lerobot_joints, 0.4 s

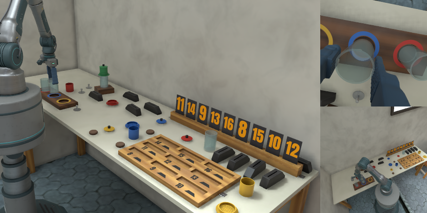R joints -47 34 122 0 24 47, 340 329 113, 0 0 -100, 0 100 0, 57. Torso joints 246. Base. Camera -262 -1631 740, 55 75 -37, 81 -58 3
{"j1.pos": -46.8, "j2.pos": 33.7, "j3.pos": 122.0, "j4.pos": -0.4, "j5.pos": 24.1, "j6.pos": 47.2, "grip.pos": 63, "t1.pos": 246.3, "forward.pos": 0.0, "left.pos": 0.0, "turn_left.pos": 0.0}

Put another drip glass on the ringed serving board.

{"j1.pos": -46.8, "j2.pos": 34.5, "j3.pos": 122.0, "j4.pos": -0.3, "j5.pos": 23.2, "j6.pos": 47.1, "grip.pos": 58, "t1.pos": 246.4, "forward.pos": -0.1, "left.pos": 0.1, "turn_left.pos": 0.0}
